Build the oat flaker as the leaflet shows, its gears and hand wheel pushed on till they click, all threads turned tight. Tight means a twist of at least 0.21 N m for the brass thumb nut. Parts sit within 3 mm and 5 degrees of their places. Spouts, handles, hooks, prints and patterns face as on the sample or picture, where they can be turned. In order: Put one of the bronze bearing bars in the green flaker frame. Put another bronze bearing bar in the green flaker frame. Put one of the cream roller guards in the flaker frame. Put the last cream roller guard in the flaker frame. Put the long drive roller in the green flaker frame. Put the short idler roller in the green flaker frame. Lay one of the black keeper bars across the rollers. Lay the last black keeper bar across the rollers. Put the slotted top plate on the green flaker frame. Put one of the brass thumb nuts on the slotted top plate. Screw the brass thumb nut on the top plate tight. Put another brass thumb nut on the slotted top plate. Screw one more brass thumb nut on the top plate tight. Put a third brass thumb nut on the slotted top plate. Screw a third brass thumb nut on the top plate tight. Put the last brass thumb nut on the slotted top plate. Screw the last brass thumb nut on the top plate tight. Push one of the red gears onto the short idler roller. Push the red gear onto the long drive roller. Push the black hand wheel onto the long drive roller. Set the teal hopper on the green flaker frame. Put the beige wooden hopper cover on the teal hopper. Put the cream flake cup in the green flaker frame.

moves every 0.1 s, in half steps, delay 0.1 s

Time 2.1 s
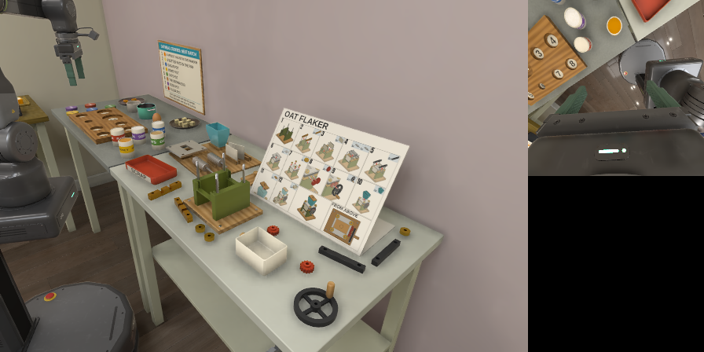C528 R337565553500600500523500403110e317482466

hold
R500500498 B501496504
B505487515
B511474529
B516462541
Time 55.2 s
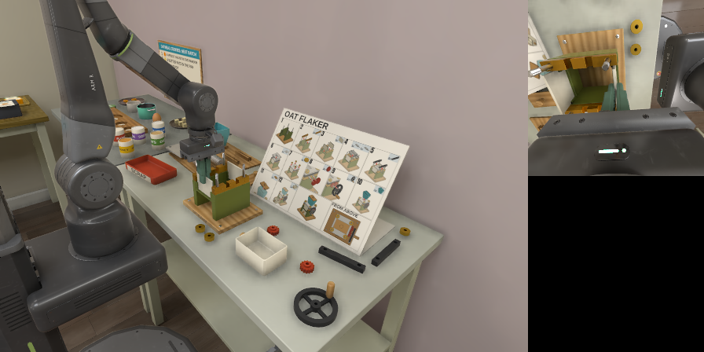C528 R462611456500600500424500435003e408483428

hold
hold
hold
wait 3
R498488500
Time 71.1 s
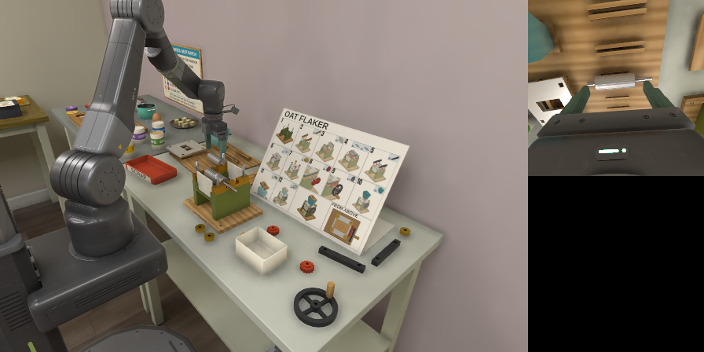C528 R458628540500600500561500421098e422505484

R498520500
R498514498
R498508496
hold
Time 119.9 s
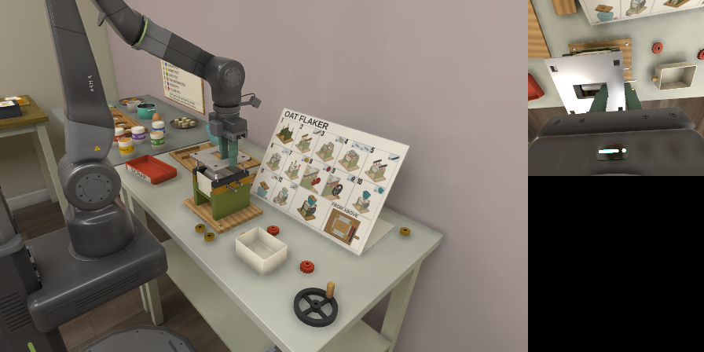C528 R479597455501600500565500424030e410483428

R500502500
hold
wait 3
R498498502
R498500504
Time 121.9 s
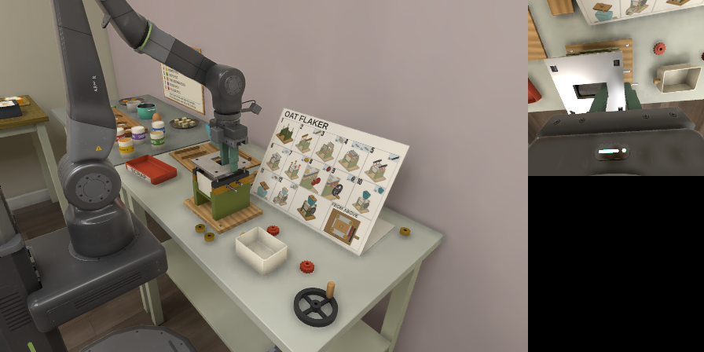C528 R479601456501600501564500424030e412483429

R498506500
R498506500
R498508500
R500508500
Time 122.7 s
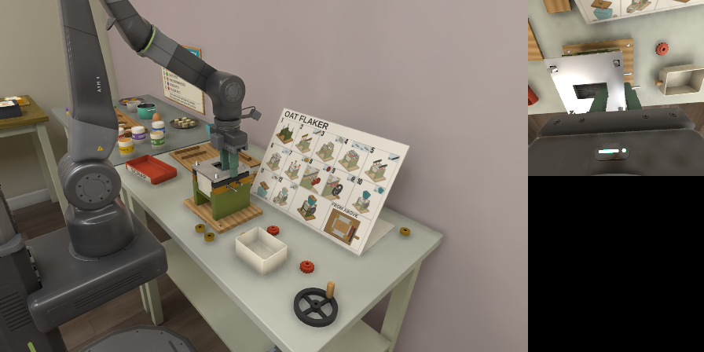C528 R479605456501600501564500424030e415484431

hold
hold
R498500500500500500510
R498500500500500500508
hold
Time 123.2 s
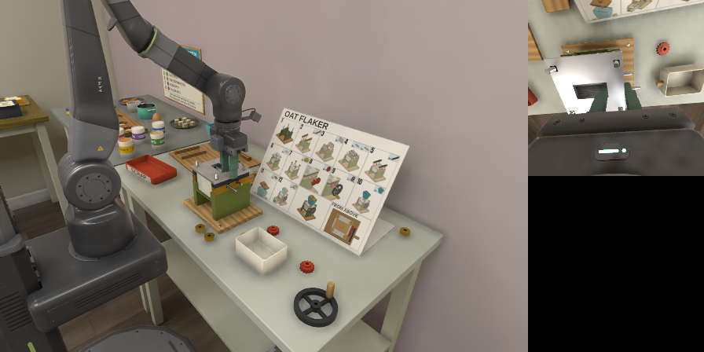C528 R479605456501600501564500424030e415484432

hold
hold
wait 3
R500488498
R500474502
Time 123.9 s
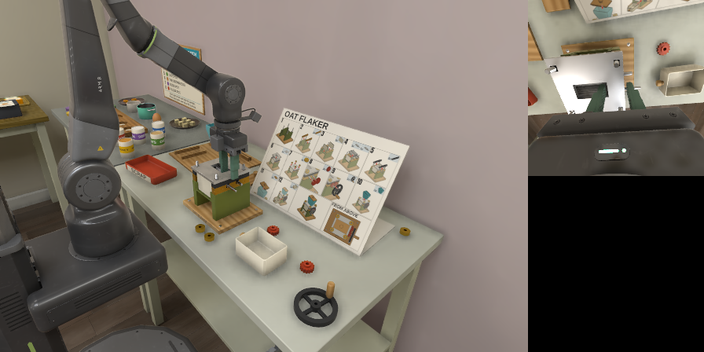C528 R479605456501600501564500424038e415483431

R505464516500502498500
R512460535500504496508
R516462561502508494500
R517468585502510492500
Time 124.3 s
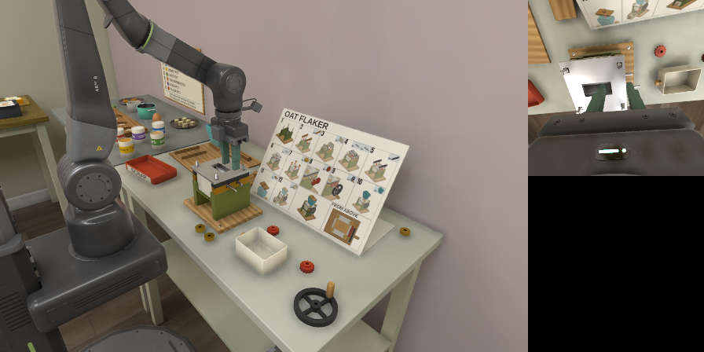C528 R481597461503600501563499422038e412483431

R516482597502512492500
R516498601503514490500
R518514601505516488500
R520526599507518488500
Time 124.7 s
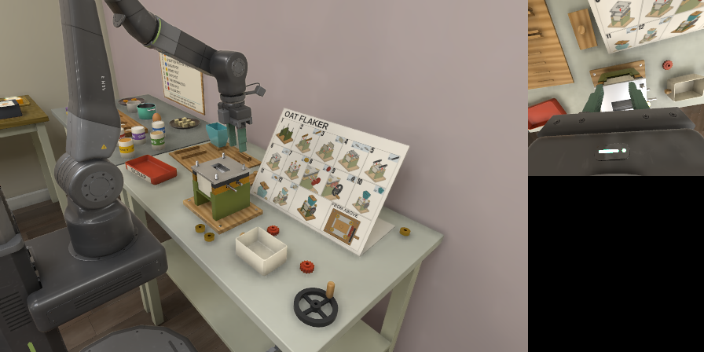C528 R485595483510599502554496416046e417485440

R526534596507518488500
R530540592507518486500
R537546586507518486500
R543548581507518486500
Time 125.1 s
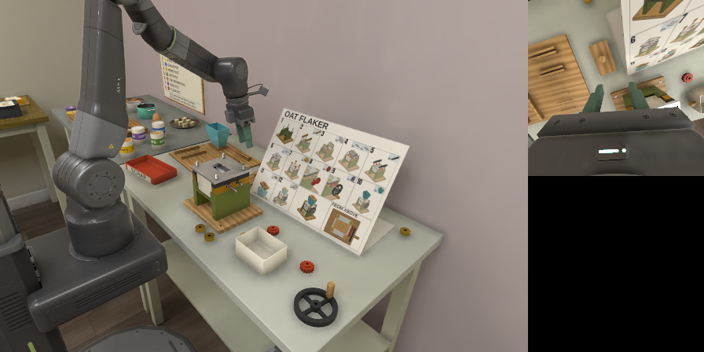C528 R491603504520598504541495409046e425491455

R551550575509518487500
R558550572509516489500
R566550562509516489500
R573548557509514489500
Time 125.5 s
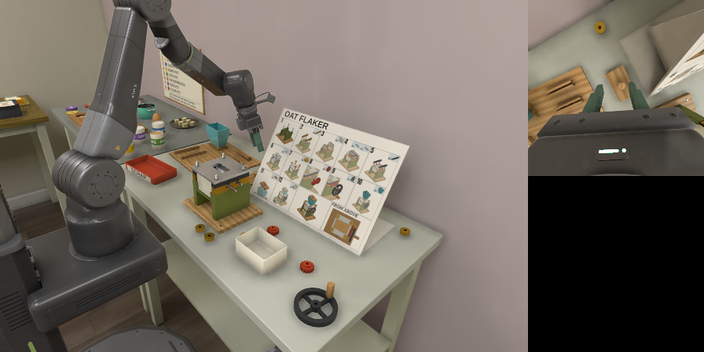C528 R503614521529596505529497404046e435501471

R579546549507512490500
R584544543506512492500
R580544533504508494500
R569542522504504496500
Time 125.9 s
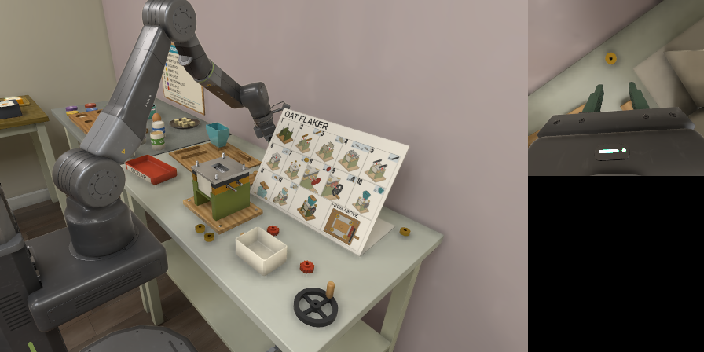C528 R520624532535593506519499402046e446513482

R545534511
R522524501500500498500
R506512498
hold
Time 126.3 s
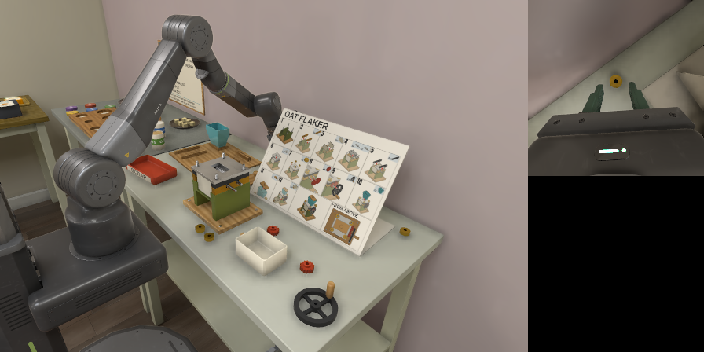C528 R529631535537593507518500402046e451519485

R500498498
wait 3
R498498498
R498496496
hold
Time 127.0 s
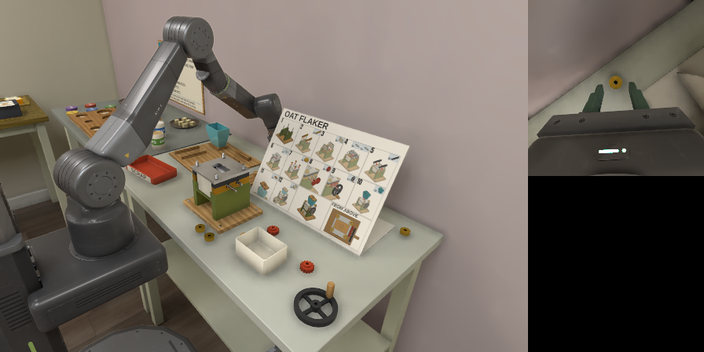C528 R529631535537593507518500402046e451519485

hold
hold
R502508500
R506516500
R510522501
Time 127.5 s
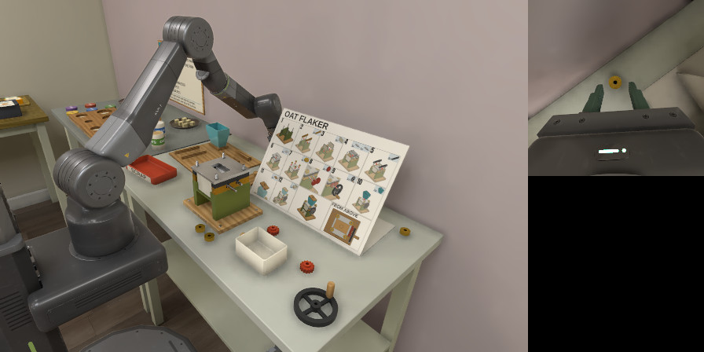C528 R529632535537593507518500402046e452520486

R510524503
R508520500
R506514500
hold
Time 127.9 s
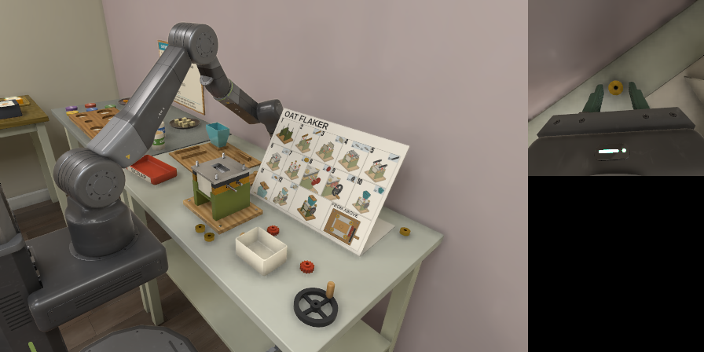C528 R531637535537593507518500402046e455524488

hold
R498498498502500500460
R498498498502500500460
R500498498500500500460
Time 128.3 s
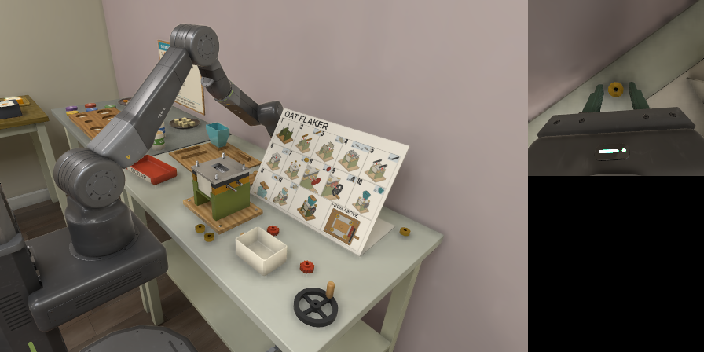C528 R532638535537593507518501402046e455524487

hold
R498500498500500500469
hold
hold
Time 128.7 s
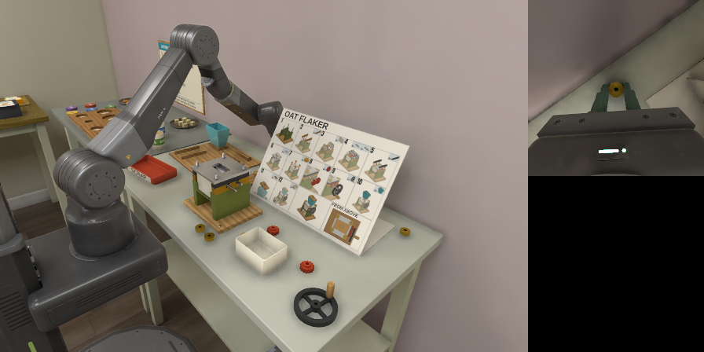C528 R532638535537593507518500402027e455524487

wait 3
R498488498
R494474498500498500500
R476464495498490502500
R453460487496478504500
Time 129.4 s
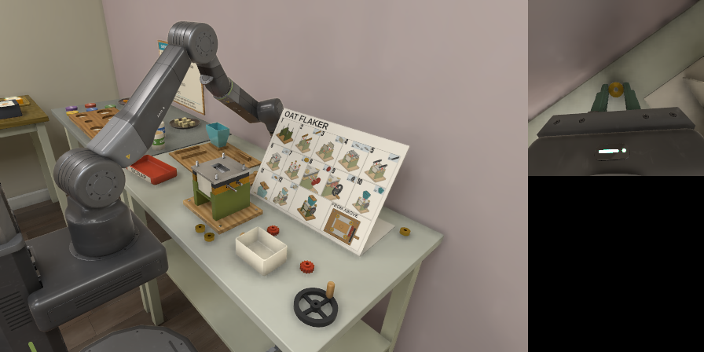C528 R529634535536593508522500402027e453520486

R429454478494464508500
R414450471491454509500
R410448462491444511500
R412450457493438512500
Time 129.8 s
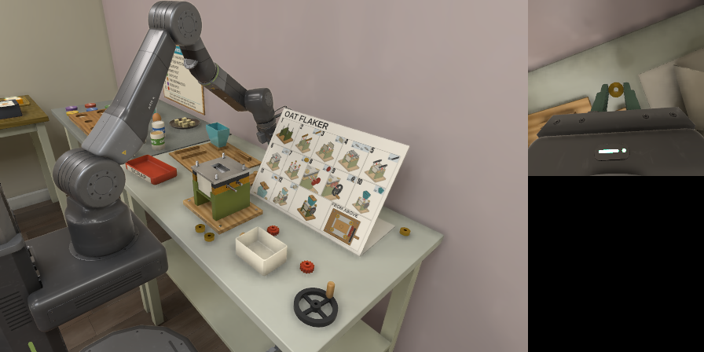C528 R512623529527596513553497415027e442507476

R421450453495434510500
R427450447497434510500
R433450442500434508500
R440452438502432506500
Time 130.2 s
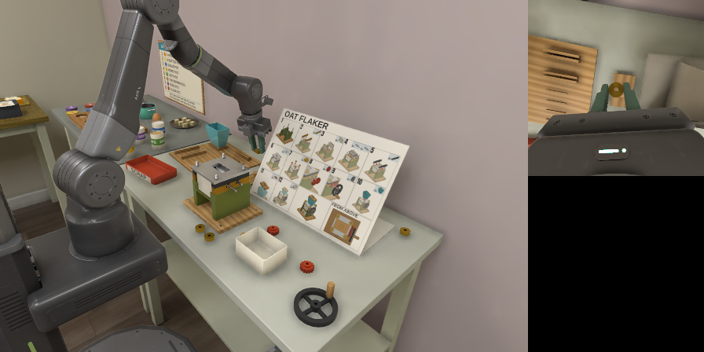C528 R496613518512597521587500452027e433495462

R444452434504432506500
R446450429506432504500
R449450423510434503500
R451450417512436503500
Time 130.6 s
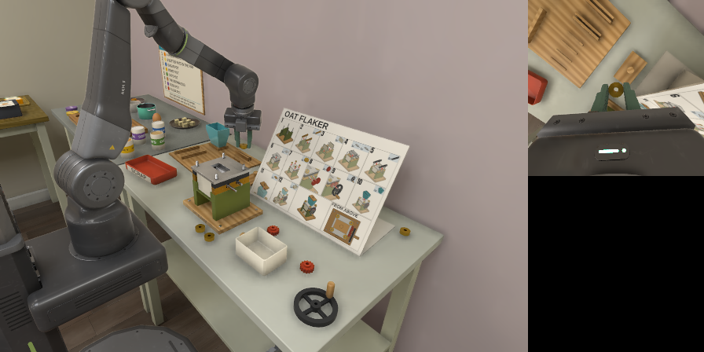C528 R484602502497596528600503501027e425488446

R453454415512442501500
R455460417512450499500
R460472429508462500500
R469488446506476500500
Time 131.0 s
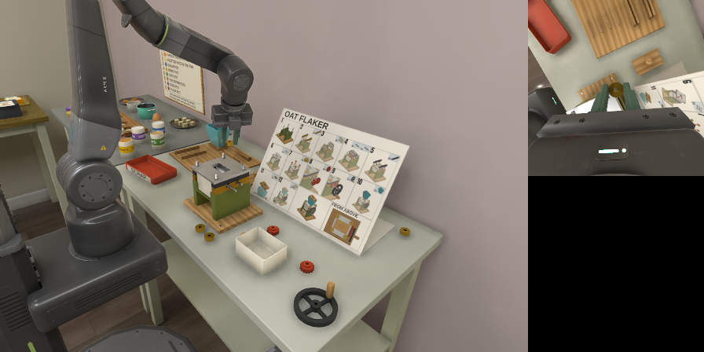C528 R474594485485593533593501538027e415484433

R484506471504488500500
R493516490
R498512498
R500504500
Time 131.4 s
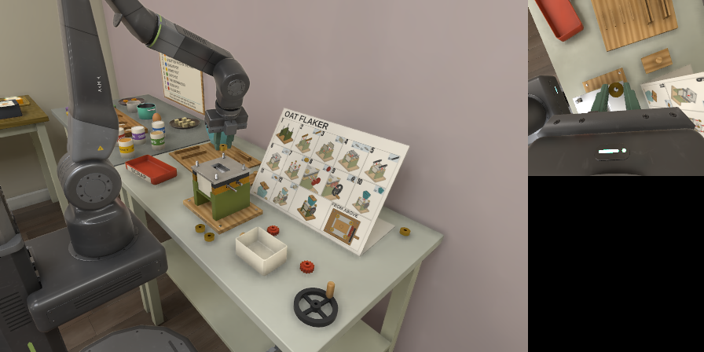C528 R472596481483593534590501543027e415484432

hold
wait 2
R500498500500498500500
R500500500
R500502500
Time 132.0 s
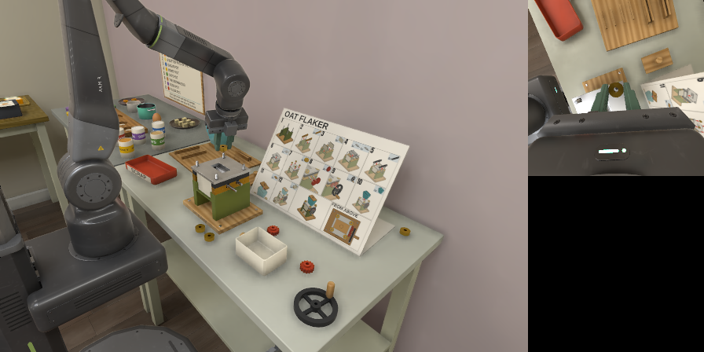C528 R472596482483593534590501543027e415484432

R500504500
R500506500
R498508498
R498508498
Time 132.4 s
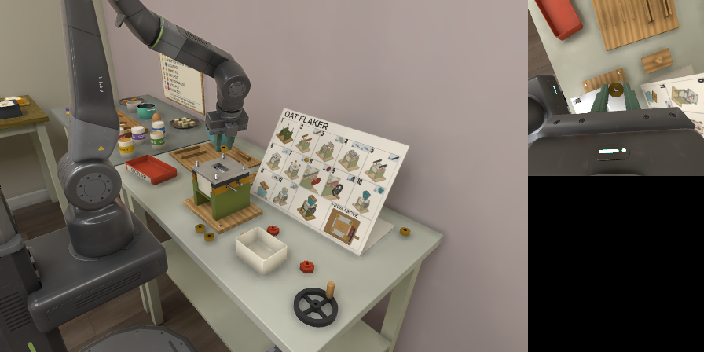C528 R472597482483593534590501543027e416484433

R498508500
R498508500
R500500500
hold
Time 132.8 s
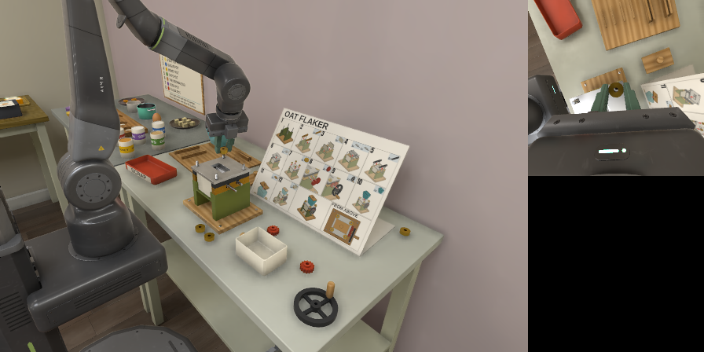C528 R472598481483592534590500543027e416484433

hold
hold
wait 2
R498494500
R498490500
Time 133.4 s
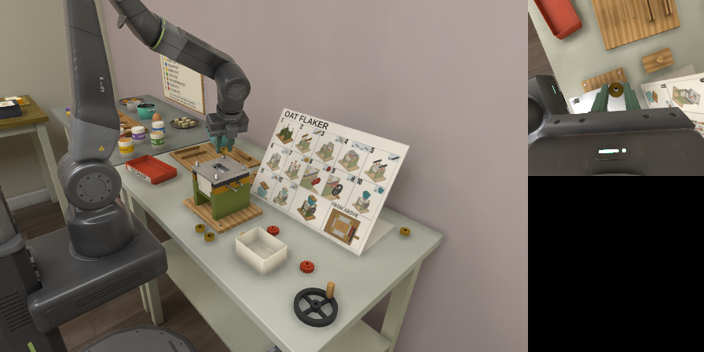C528 R472598482483593534590501543027e416484433

R498492500
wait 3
R500500500
R500502500
R498506500
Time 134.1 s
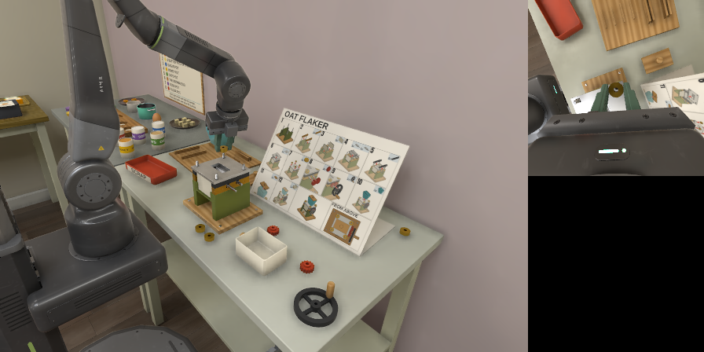C528 R472597482483593534590501543027e416484432

R498508500
R498508498
R500510498
R500510498
